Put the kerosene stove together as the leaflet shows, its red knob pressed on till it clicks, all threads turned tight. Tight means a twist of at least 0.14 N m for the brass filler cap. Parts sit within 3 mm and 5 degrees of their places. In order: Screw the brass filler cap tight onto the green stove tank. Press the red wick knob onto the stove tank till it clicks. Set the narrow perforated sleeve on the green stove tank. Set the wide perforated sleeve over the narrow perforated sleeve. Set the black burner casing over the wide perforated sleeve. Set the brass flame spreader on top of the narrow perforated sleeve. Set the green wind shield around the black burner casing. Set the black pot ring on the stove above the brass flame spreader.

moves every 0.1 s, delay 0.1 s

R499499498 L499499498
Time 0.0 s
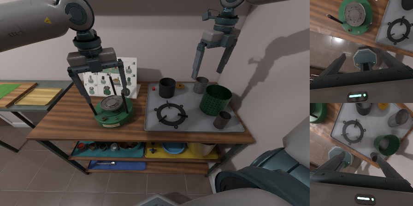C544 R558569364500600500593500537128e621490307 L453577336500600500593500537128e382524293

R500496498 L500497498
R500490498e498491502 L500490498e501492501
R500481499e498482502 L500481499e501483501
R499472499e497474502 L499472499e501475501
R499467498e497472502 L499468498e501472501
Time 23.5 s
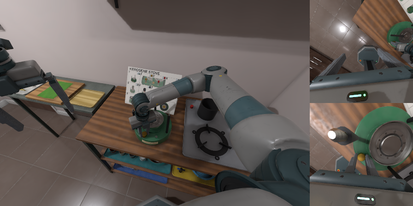C544 R484654339498600503594500534031e566572360 L412577309500600500584500554128e349529255

R499500498497572503500
R499500498498571503500
R499500498498571503500e505517496
R499500498499572504500
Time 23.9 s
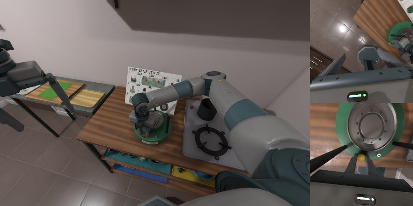C544 R484655339499600503590503456031e567577358 L412577309500600500584500554128e349529255

R499500498498572504500
R499500499498572503500
R499500499498572503500
R499500499499572503500
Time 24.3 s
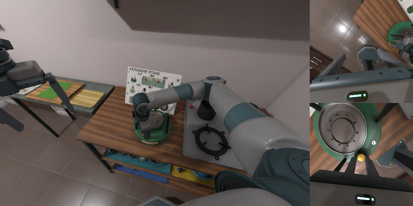C544 R484655339498600502530503405031e568582357 L412577309500600500584500554128e349529255

R499500499499572503500
R499500500498572503500e500518493
R499499500498572503500
R500499500498572503500
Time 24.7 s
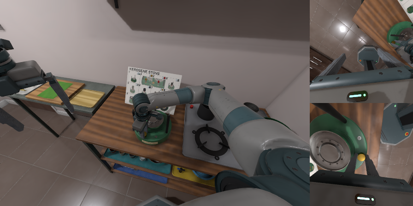C544 R484655340498600503452502412031e569589355 L412577309500600500584500554128e349529255

R500499500498571503500
R500499500498571503500
R500500500498571503500
R500500500498572503500e500520491
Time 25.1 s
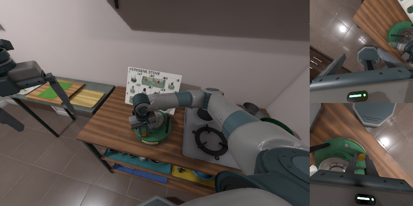C544 R484655340498600503404499474031e569596353 L412577309500600500584500554128e349529255

R500500500498572503500
R501500499498572503500
R501500499499572503500
R501500499498568503510
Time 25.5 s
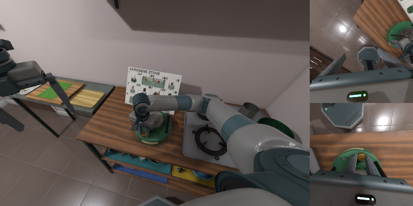C544 R484655340498600503414497551031e568602350 L412577309500600500584500554128e349529255

R501500499499550502508
hold
hold
R501499499500500500500
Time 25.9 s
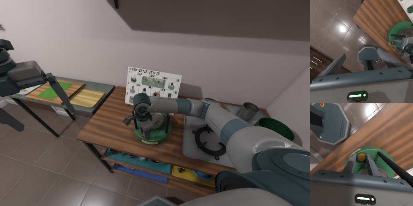C544 R484655340498600503452496588039e568609346 L412577309500600500584500554128e349529255

R501499499500478500500
R500499499501455499500e503474514
R500499500502438499500e504463519
R500499500502430498500
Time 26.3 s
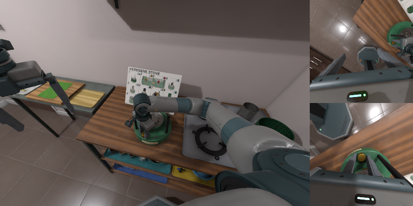C544 R484655340498600503430496571039e568606347 L412577309500600500584500554128e349529255

R501499499502428498500
R501499499501427498500
R501499499501427499500e502476509
R501499499501427499500
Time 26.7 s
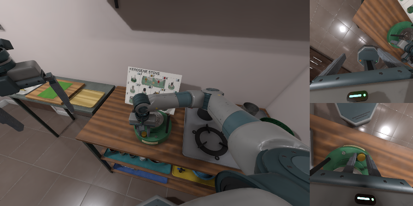C544 R484655340498600503400498498039e569596352 L412577309500600500584500554128e349529255

R501499499502427499500
R500499499502427499500
R501499499502427498500
R500498499502427498500
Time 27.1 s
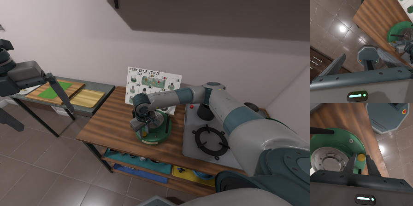C544 R484655340497600503434500425039e569589355 L412577309500600500584500554128e349529255

R501499499502427498500e498481506
R500499499501427499500
R501499499501427498500
R501499499501427498500
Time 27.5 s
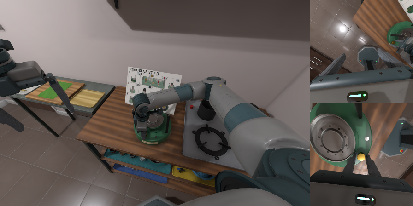C544 R484655339497600503510503401039e568583357 L412577309500600500584500554128e349529255

R501499499502426499500e497480505
R501499499502426499500
R501499499502427499500
R501499499502427498500
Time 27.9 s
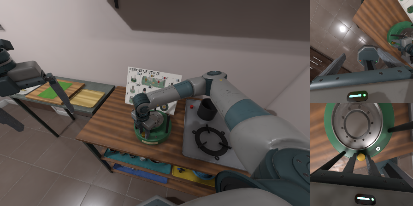C544 R484655339497600503580504440039e568577358 L412577309500600500584500554128e349529255

R501499499502427498500
R500499500502427498500
R501499500502427498500e494483503
R500499500502427498500
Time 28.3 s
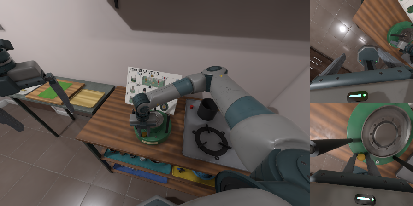C544 R484655339497600502598502518039e567572360 L412577309500600500584500554128e349529255

R501499499502427498500
R501499499502427498500
R501499499502426498500e493484502
R501499499502430498500
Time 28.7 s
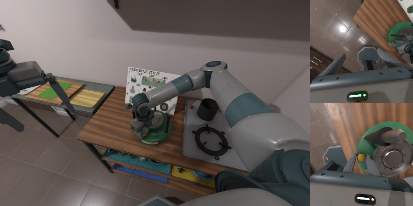C544 R484655339498600502554499584039e565566360 L412577309500600500584500554128e349529255

R501499499501449499500
hold
hold
hold
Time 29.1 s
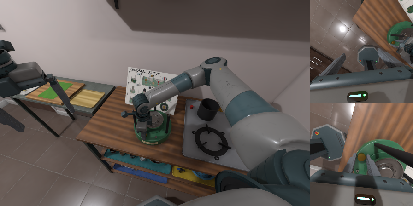C544 R484656339497600502503498600039e564563361 L412578309500600500584500554128e349529255

hold
hold
R501499500500500500461
hold
hold
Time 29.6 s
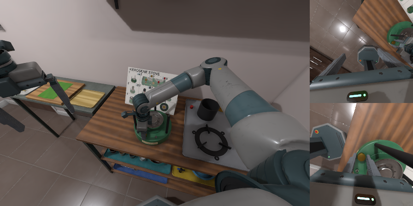C544 R484656339497600502502498600034e564563361 L412578309500600500584500554128e349529255

hold
R501499499500512500500
R500499499500534501500
R500499499499555501500e502512499
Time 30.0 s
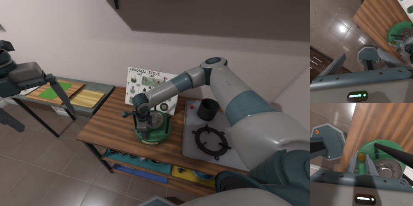C544 R484656340498600502504498600031e564563361 L412578309500600500584500554128e349529255

R500499499498567502500
R500499499498571502500
R500499499498572503500e507514498
R500499499498573503500
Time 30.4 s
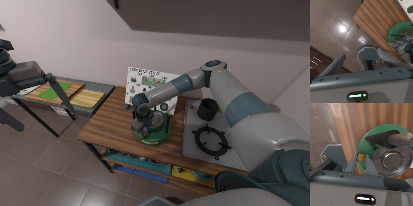C544 R484655340498600503565499576031e564567360 L412577309500600500584500554128e349529255

R500499499498573503500
R501500499498574503500
R500500499498574503500
R500500499498573503500
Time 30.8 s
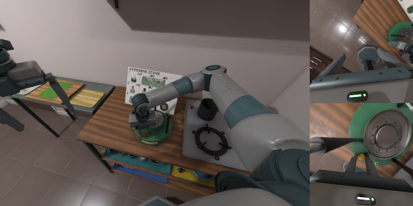C544 R484655340499600503600501504031e566571360 L412577309500600500584500554128e349529255

R500500499498573503500e506517496
R500500499498573503500
R501500499498574503500
R501500499499573503500
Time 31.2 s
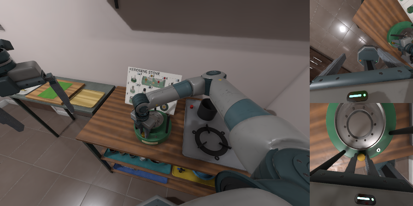C544 R484655340498600502571503430031e567577359 L412577309500600500584500554128e349529255

R501500499499573502500
R501500499499573502500e503518495
R501500499498574502500
R501500499498574502500
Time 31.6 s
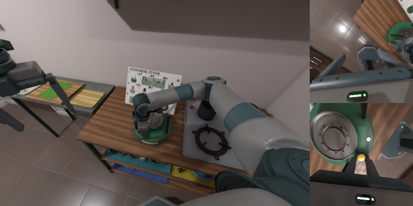C544 R484655340498600503496503400031e569583357 L412577309500600500584500554128e349529255

R501500499498573502500
R501500499498573502500e501518494
R501500499498573502500
R501500499498574503500
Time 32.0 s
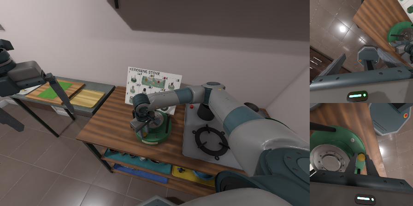C544 R484655340498600503424501435031e569589355 L412577309500600500584500554128e349529255

R501500499498574503500
R501500499498573503500
R501500499498573503500
R501500499498573502500e499522490
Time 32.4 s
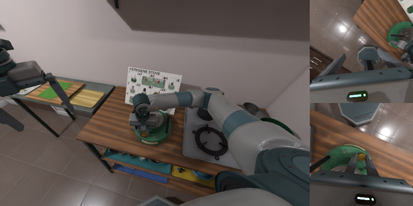C544 R484655340498600503401498512031e569596352 L412577309500600500584500554128e349529255

R501500499498573502500
R501500499499561502510
R501500499499539502508
R500499499500519501500
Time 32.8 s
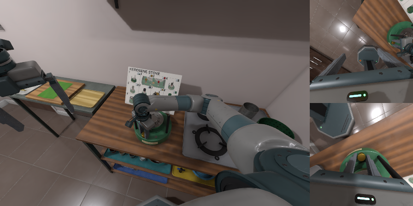C544 R484655340498600502439497579041e569603349 L412577309500600500584500554128e349529255

R500499499
R500499499501491500500
R500499499501470499500
R501499499501451499500
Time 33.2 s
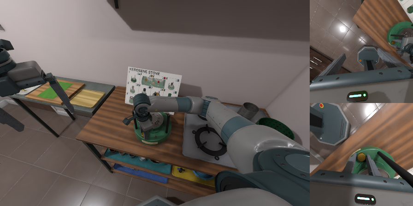C544 R484656340498600503451497587039e568605348 L412577309500600500584500554128e349529255

R501499500501440499500e502478510
R501499499502436499500
R501499499502435499500
R501499499502435499500
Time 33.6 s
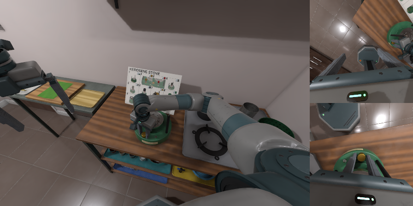C544 R484656340498600503411497545039e569599351 L412577309500600500584500554128e349529255

R501499499501435499500
R500499499501435498500
R500499499502435498500
R500499499502435499500e499480508
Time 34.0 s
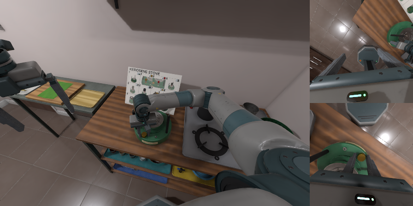C544 R484656340497600503404498473039e569593353 L412577309500600500584500554128e349529255

R501499500502434499500
R501499499501434499500
R501499499501435498500
R501499499501446499500
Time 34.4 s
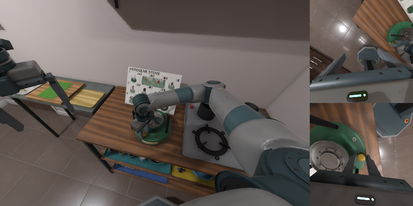C544 R484655339497600503447501415039e569587356 L412577309500600500584500554128e349529255

R501499499501465499500
hold
hold
R501499499500499500461
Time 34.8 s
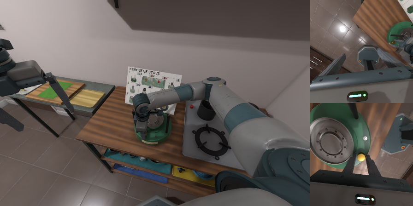C544 R484655339497600503492503400039e568583357 L412577309500600500584500554128e349529255

hold
hold
hold
R501499499499512501500
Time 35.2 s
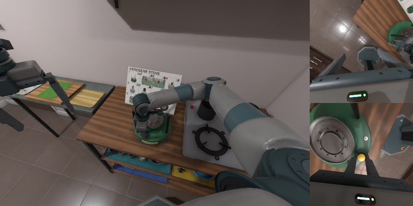C544 R484655340497600503493503400031e568583357 L412577309500600500584500554128e349529255

R501499499499534501500
R501500499498555502500e502511496
R501500499498567502500
R501500499498571502500
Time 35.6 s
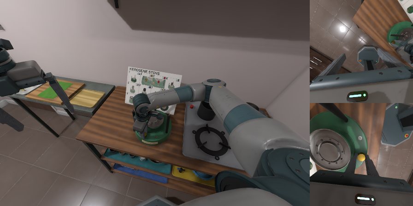C544 R484655340497600503456502410031e569585356 L412577309500600500584500554128e349529255

R501500499498572502500
R501500499498573502500
R501500499498573503500
R501500499498573503500
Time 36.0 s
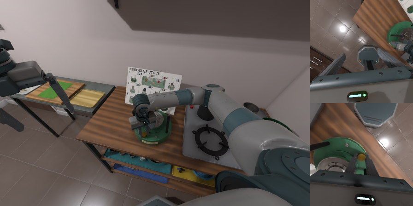C544 R484655340498600503404499470031e569591354 L412577309500600500584500554128e349529255

R501499499498573503500e501521491
R501499499498561502500
R501499499499540502500
R501500499500520501500
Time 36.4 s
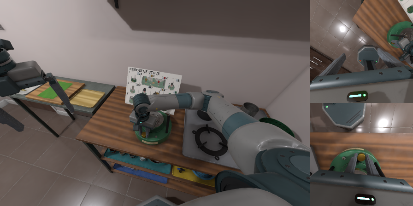C544 R484655340498600502410497543032e569598351 L412577309500600500584500554128e349529255

hold
hold
hold
R501500500500510500500
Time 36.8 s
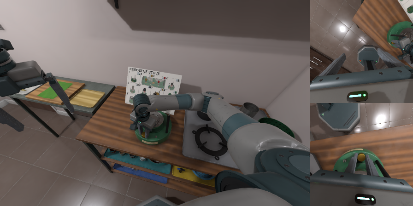C544 R484655339497600503415496552031e569600351 L412577309500600500584500554128e349529255

R501500500499519500500
R501500500499522501500
R501500499499519501500
R501500499500513501500
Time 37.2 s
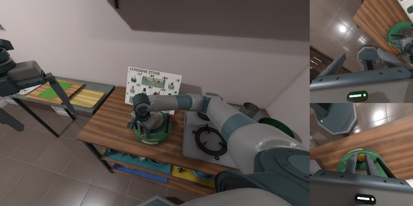C544 R484655340498600502425497566031e569601350 L412577309500600500584500554128e349529255

R501499499500508500500
R501499499500505500500
hold
hold
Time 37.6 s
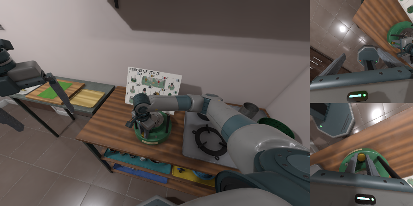C544 R484655340498600502431497572031e569602350 L412577309500600500584500554128e349529255

hold
R501499499500501500510
R501499499500501500508
hold
hold
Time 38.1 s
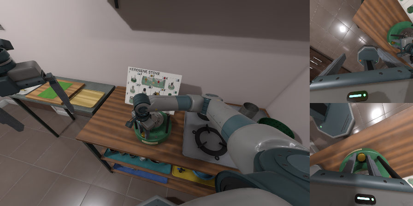C544 R484655340498600502431497573039e569602349 L412577309500600500584500554128e349529255

hold
hold
R501494499
R501486499
R503472496
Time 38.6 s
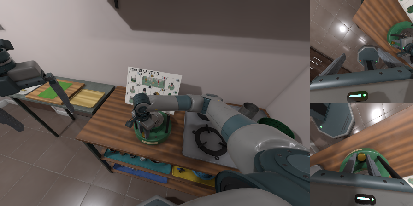C544 R484655339498600502432497573039e569602349 L412577309500600500584500554128e349529255

R506462494e500473512
R515461495e510464514
R524466501500501500500e522464511
R533476517500503500500
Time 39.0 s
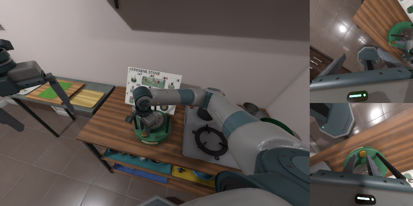C544 R487644338498600503432496573039e569595353 L412577309500600500584500554128e349529255

R538484535500506500500
R542491548500507500500
R544496554499507500500
R548499553499507500500
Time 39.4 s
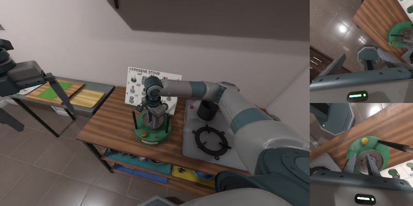C544 R499639349498600503436496577039e581587353 L412577309500600500584500554128e349529255

R552501550499508499507
R557503545500508499500
R560505541500508499500
R562506538500508499500
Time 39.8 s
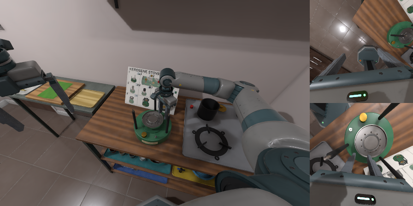C544 R515639366498600501443498582046e597583348 L412577309500600500584500554128e349529255

R562507538500508499500
R562508538500508499500e534488482
R560510540500508499500
R558512541500508499500
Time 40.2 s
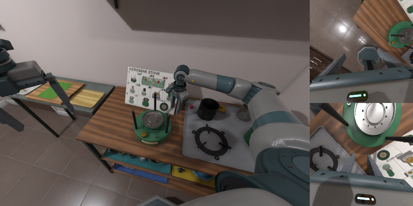C544 R535642378499600500451499587046e611580342 L412577309500600500584500554128e349529255

R556514543500508499500
R554515545500508499500
R553516547501508499500
R552516547501507500500
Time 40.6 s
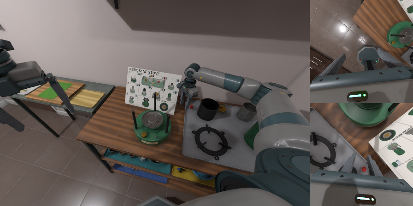C544 R553647393500600499459501591046e617578337 L412577309500600500584500554128e349529255

R551517546501506500500
R546521540501505500500
R539525533501504499500
R526525521501503499500
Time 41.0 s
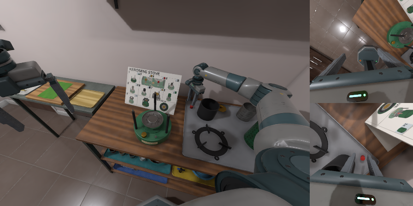C544 R570654407499600499465501594046e617579337 L412577309500600500584500554128e349529255

R514521511
R505513504
R501506501
hold
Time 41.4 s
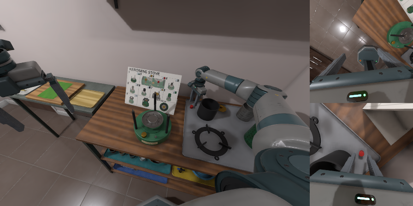C544 R575661412500600499467501594046e615582338 L412577309500600500584500554128e349529255

hold
hold
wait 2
R498498498
hold
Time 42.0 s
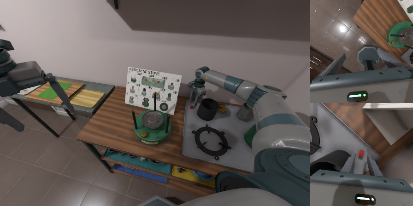C544 R575661412500600500467501594046e615582338 L412577309500600500584500554128e349529255

R498498498
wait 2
R499503499
R499509499501500500491
R499518498
